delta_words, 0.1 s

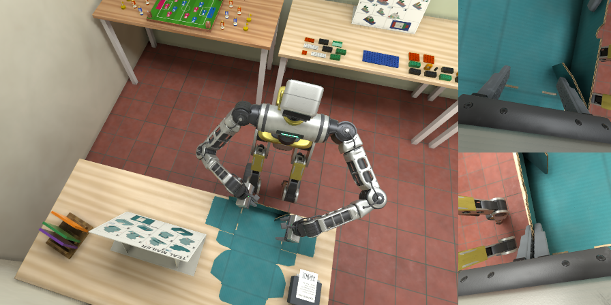R 91 1355 372, 48 86 -15, -30 0 -96, 3. L 209 1358 251, -47 87 15, 30 0 95, 81. Base. Camera 2188, -2 90 43, 100 2 0

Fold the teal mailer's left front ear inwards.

R down 1 tipaway 0 close 3 L left 9 away 17 tipaway 0 B500500500
